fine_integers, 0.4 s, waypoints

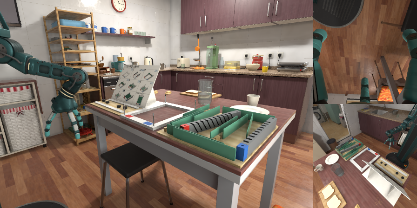R 328 -30 19, 0 0 -100, 100 0 0, 148, tips 0 -84 153, 73 42 153, -73 42 153. Base. Camera 485 -823 322, 29 92 -26, 95 -30 -2
32773,-3036,1870,-22216,-22204,-6,14780,0,-8412,15255,7269,4197,15260,-7269,4197,15261,0,0,0

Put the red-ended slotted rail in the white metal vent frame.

32777,-3004,1871,-22225,-22210,6,14780,0,-8412,15255,7268,4196,15261,-7268,4196,15261,231,-30,-2380
